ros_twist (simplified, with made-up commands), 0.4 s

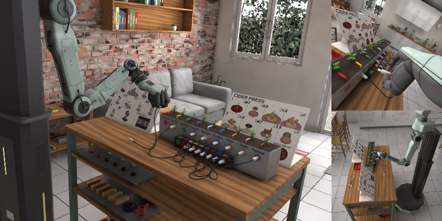R 508 -230 1052, 17 -23 -96, -12 -97 21, 0, tips 22 41 128, 25 66 130, 8 54 76, -13 51 67. Base. Camera -738 -1023 1468, 82 50 -28, 54 -84 5

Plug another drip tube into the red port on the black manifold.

twist: {linear: {x: -0.045, y: -0.162, z: -0.135}, angular: {x: -0.08, y: -0.09, z: -0.25}}
gripper: {position: 0.000}
thumb: {thumb_x: 0.000, thumb_y: 0.000, thumb_z: 0.000}
index: {index_x: 0.000, index_y: 0.000, index_z: 0.000}
middle: {middle_x: 0.000, middle_y: 0.000, middle_z: 0.000}
ring: {ring_x: 0.000, ring_y: 0.000, ring_z: 0.000}
cmd_vel: {linear: {x: 0.000, y: 0.000}, angular: {z: 0.000}}
